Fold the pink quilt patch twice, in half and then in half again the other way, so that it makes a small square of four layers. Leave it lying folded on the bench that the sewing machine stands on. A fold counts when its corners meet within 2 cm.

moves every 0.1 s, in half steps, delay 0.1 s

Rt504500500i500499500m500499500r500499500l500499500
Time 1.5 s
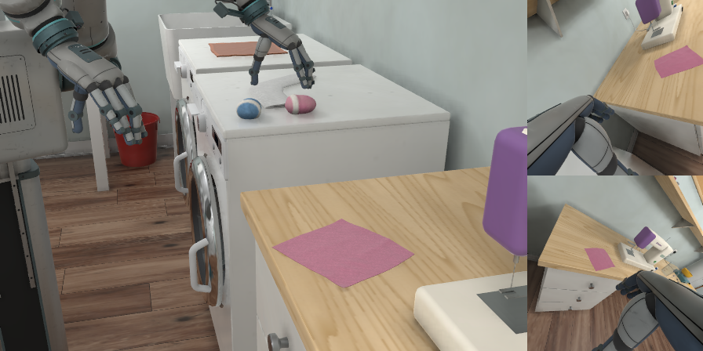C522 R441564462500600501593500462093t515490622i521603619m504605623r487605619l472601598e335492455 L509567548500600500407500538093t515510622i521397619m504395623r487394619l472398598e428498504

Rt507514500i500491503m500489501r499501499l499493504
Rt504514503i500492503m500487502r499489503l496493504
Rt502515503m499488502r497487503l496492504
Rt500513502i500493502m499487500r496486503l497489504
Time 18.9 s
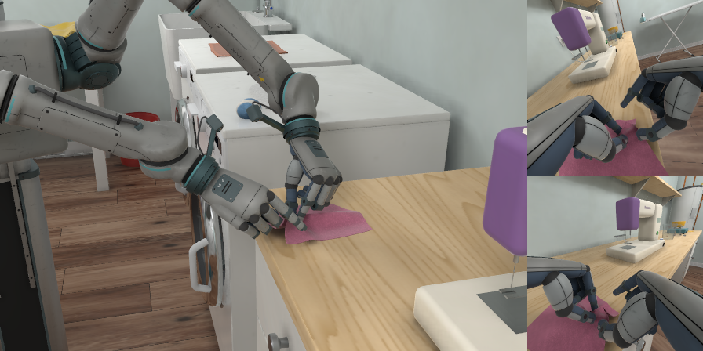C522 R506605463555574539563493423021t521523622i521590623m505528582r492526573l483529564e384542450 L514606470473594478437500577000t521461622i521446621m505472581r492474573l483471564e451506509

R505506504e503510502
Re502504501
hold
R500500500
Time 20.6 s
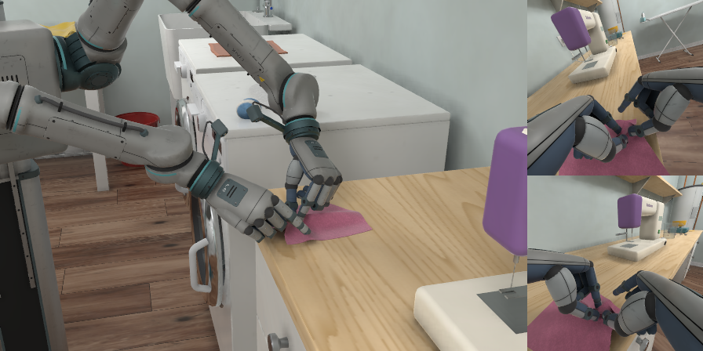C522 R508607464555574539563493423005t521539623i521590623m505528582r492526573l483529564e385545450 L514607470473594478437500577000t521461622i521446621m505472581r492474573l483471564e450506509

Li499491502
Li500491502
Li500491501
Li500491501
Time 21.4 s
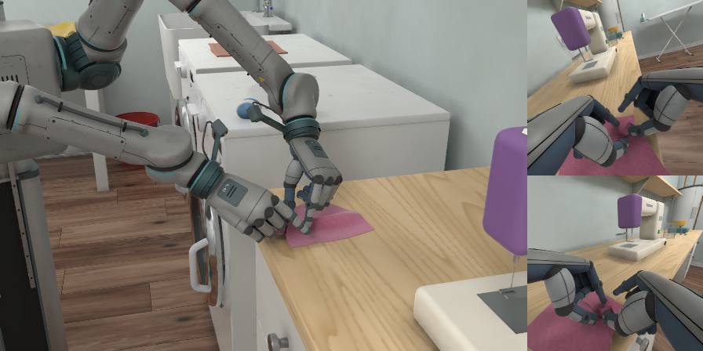C522 R508607464555574539563493423005t521539623i521590623m505528582r492526573l483529564e385545450 L514607470473594478437500577004t521467622i520425624m505472581r492474573l483471564e451506509

Li501491499
Li501491499
Ri500498500 Li501493499
Ri500496501
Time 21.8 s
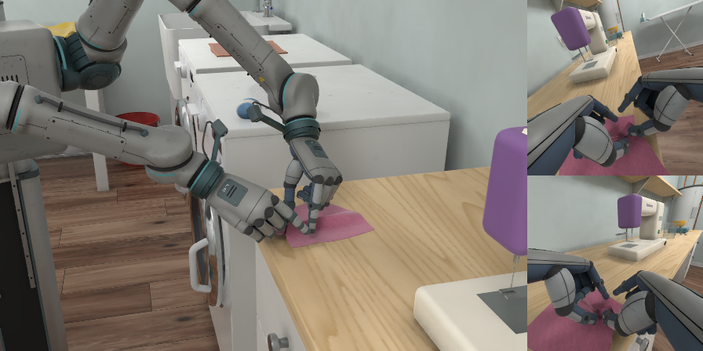C522 R508607464555574539563493423005t521539623i521590623m505528582r492526573l483529564e385545450 L514607470473594478437500577010t521467622i521413623m505472581r492474573l483471564e451506509

Ri500495501
Ri500494501
Ri500498500
Ri500501500
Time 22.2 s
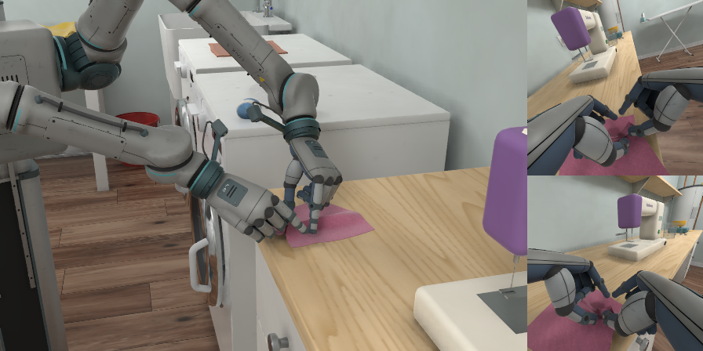C522 R508607464555574539563493423002t521539623i521584623m505528582r492526573l483529564e385545450 L514607470473594478437500577011t521467622i521411623m505472581r492474573l483471564e451506509

hold
hold
Ri500501500
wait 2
R498500503496500502500 L505494504
R496498505495502504500 L512488511501500498500
R495496511492502504500e504488508 L523484519505500494500
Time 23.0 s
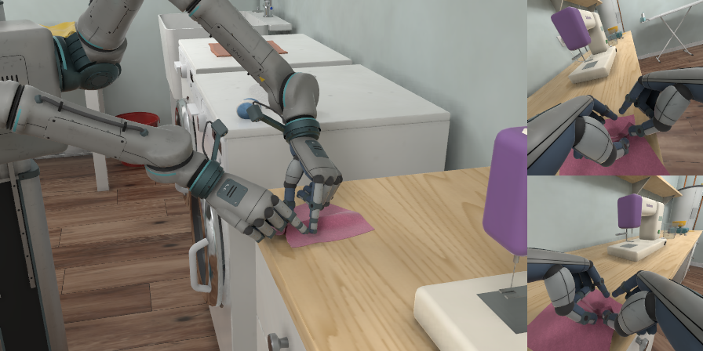C522 R507607465555575538563492423003t521539623i521586623m505528582r492526573l483529564e385544451 L515606470473594479437500577011t521467622i521411623m505472581r492474573l483471564e451506509

R494494515488500506500e503490507 L533484526510500490500
R494494515488500506500e503492507 L538486532514500483500
R493500513491502506500e505498506 L542492538520500480500
R497508510492500504500e500506503 L543494536521500478500
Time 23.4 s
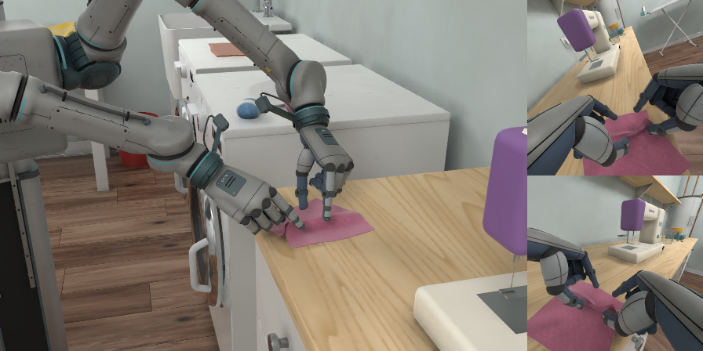C522 R506606467552579531563489423003t521539623i521586623m505528582r492526573l483529564e386542452 L522603476481597485437499577011t521467622i521411623m505472581r492474573l483471564e450505509

R501516506496500502500e503518500 L541496535520500480500
R502518501e502522497 L536496528516500482500
R502516501e500516497 L525498520511500488500
R500510500e500512497 L512498511506500495500
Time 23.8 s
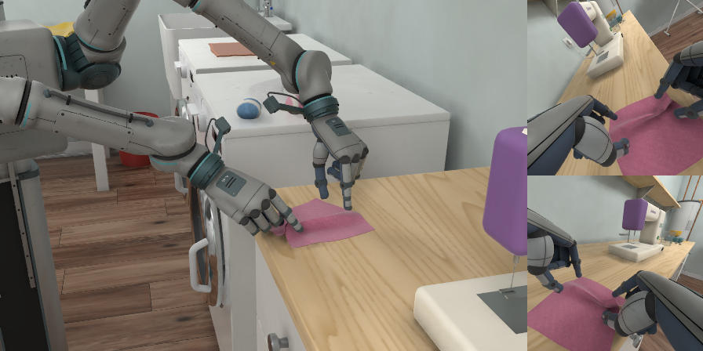C522 R506609468551581529563488423003t521539623i521586623m505528582r492526573l483529564e386545452 L531602484496600499437498577011t521467622i521411623m505472581r492474573l483471564e449506506

R500508500e498506499 L503500502502500497500
L500500500
Rt498501499
Rt497502498
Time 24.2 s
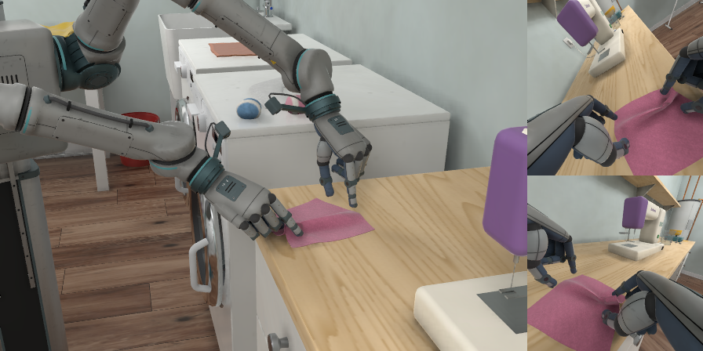C522 R506610468551581529563488423003t522539622i521586623m505528582r492526573l483529564e386547452 L532602485499600502436498577011t521467622i521411623m505472581r492474573l483471564e449507506

Rt496501498
Rt496501498 L498500499
Rt498502498 L491500491499500504500
Rt501502498 L483502483499500512500
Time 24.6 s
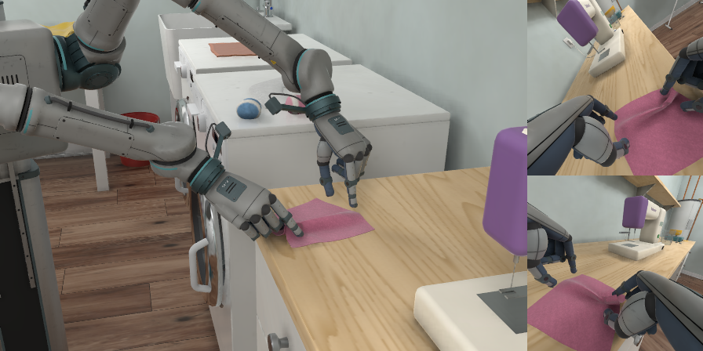C522 R506610468551581529563488423001t520542620i521586623m505528582r492526573l483529564e386547452 L532602485499600502436498577011t521467622i521411623m505472581r492474573l483471564e448507506

R500500500t502502499 L471502472497498518500
Rt498502499 L462502463495498524500
Rt495502499 L458502460496498526500
Rt494502499 L458504460496498526500
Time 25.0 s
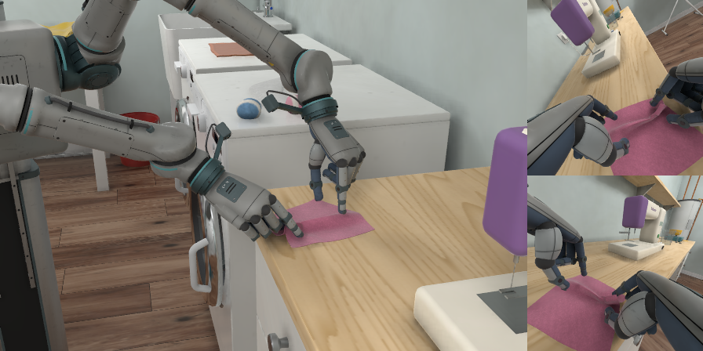C522 R506610468551581529563488423000t521544618i521586623m505528581r492526573l483529564e386547452 L526602479486599499437492577011t521467622i521411623m505472581r492474573l483471564e447508503

L464510464496498522500e499508492
L473518473498498516500e504508495
Rm501500500 L482524484
L492526494
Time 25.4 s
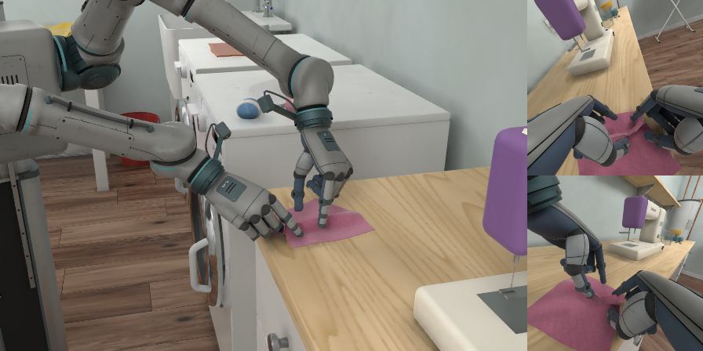C522 R506610468551581529563488423000t517545618i521586623m505529581r492526573l483529564e386547452 L518604471470595497437483576011t521467622i521411623m505472581r492474573l483471564e446510501

L497520498
L500512500
L508506496
L516504492i499499500
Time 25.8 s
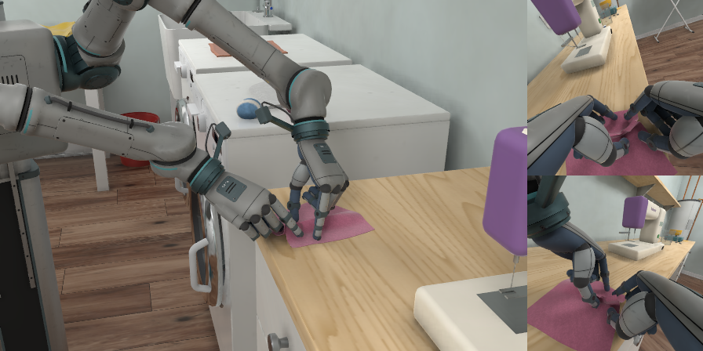C522 R506610468551581529563488423000t517545618i521586623m505529581r492526573l483529564e386547452 L516608470470595497438483576011t521467622i522411623m505472581r492474573l483471564e447511500

L525504489i498497499
L529504487i498495499
L525504489i498494499
L520504490i498494499
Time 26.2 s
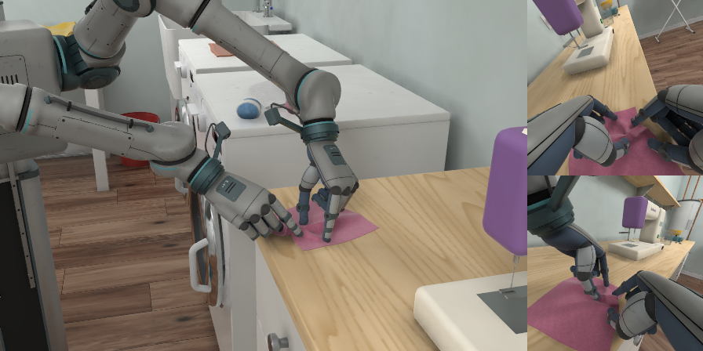C522 R506610468551581528563488423000t517545618i521586623m505529581r492526573l483529564e386547452 L521608468470595496438483576011t521467622i521411623m505472581r492474573l483471564e450514499

L512504494i499496499
Li501499500
Li501502500
Li502503501
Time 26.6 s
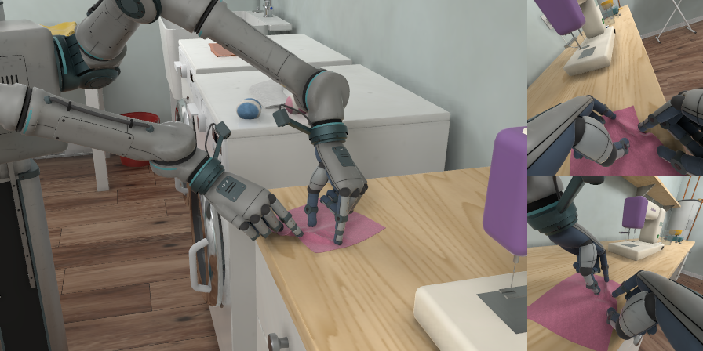C522 R506610468551581529563488423000t517545618i521586623m505529581r492526573l483529564e386547452 L524608467470595496437483576013t521467622i520408622m505472581r492474573l483471564e452516499

L499502502i501503501
R500496500 L499496502i501505501
R500492500 L501490506i500505501
R500488500 L506482516502500494500i500501500
R500484500 L513480529502502487500i499498500
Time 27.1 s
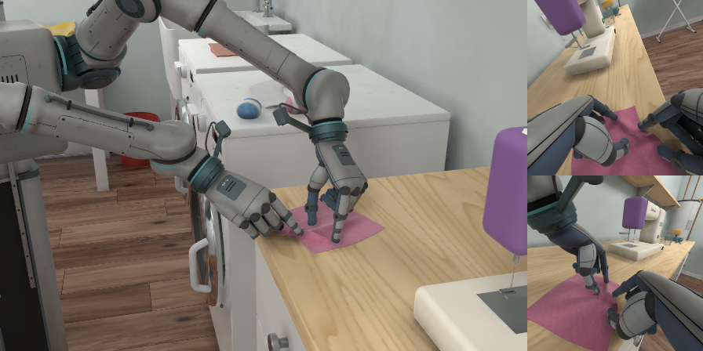C522 R506609468551581528563488423000t517545618i521586623m505529581r492526573l483529564e386546452 L524607467470595497437483576010t521467622i522412623m505472581r492474573l483471564e451516499

R500484500 L521482542504502481500
R500490500 L528488550505502476500
L530492551503502475500e501476526
L530492551503502475500e505476528
